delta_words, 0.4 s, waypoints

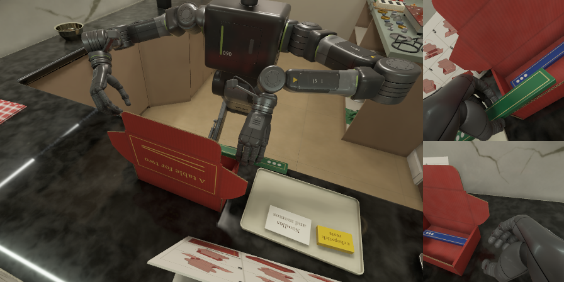R -265 447 594, 60 77 -24, -37 0 -93, 30, tips 15 25 124, 22 69 125, 4 69 125, -12 70 121, -28 72 109. L 119 504 454, 1 100 0, 39 0 92, 28, tips 15 -25 124, 21 -68 125, 4 -68 125, -12 -67 122, -27 -66 109. Base. Camera 621, 3 71 71, 100 -4 0

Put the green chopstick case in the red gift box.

R left 1 close 1t500500500i500500500m500500500r500500500l500500500 L left 164 down 10 away 29 tipaway 5 tipright 2 close 15t500489498i499506499m500502500r499502500l500500500 B500500500
